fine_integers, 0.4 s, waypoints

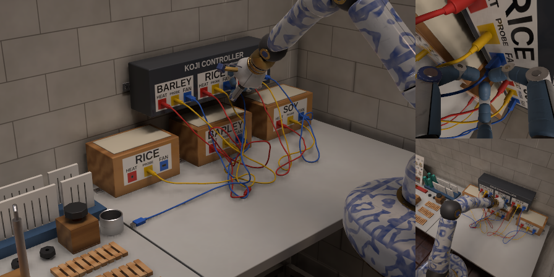R 734 -49 1001, 74 -17 -65, 29 -79 53, 14, tips 0 -17 133, 12 8 132, -13 7 133. Base. Camera -500 1107 1548, 70 -60 -38, -65 -76 -1
73444,-4917,100101,24447,7004,10193,1435,0,-1660,13260,1222,751,13240,-1276,707,13272,0,0,0

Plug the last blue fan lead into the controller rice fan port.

71952,-4724,100745,24898,6769,9995,1996,0,-1894,13260,1522,851,13240,-1526,907,13272,9,1,1
